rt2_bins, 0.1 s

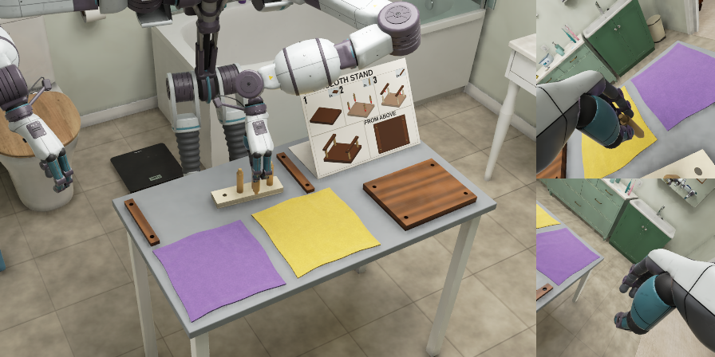R 578 -554 1119, 0 1 -100, 92 39 0, 40, tips 21 28 153, 34 88 155, 9 89 154. L 531 -9 971, -1 1 -100, -100 -6 0, 8, tips 21 -44 153, 34 -77 155, 8 -69 153. Base. Camera 1981 -495 2221, -72 26 -64, 32 95 2

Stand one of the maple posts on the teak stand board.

0 128 128 128 128 128 128 170 128 128 128 128 128 128 128 128 128 135 144 129 128 128 128 255 128 128 128 128 128 128 128 128 128 128 128 128
